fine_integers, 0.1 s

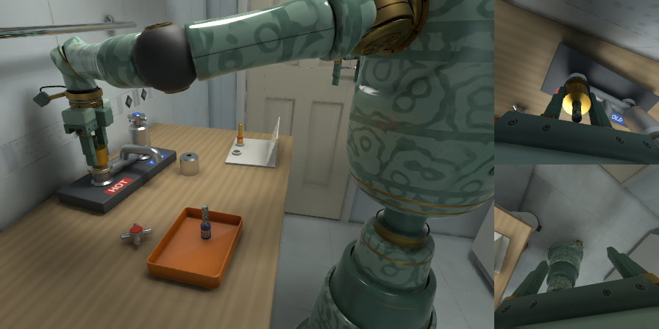R 414 -232 203, 0 0 -100, 0 -100 0, 110. L 439 604 102, 0 -1 -100, 76 -65 0, 41. Base. Camera -266 698 409, 72 -53 -45, -58 -81 3
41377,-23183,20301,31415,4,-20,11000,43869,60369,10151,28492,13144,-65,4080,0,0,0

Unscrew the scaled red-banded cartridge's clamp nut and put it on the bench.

41407,-23158,20295,31416,5,-15,11000,43898,60389,10093,24536,19680,0,3089,-6,1,1
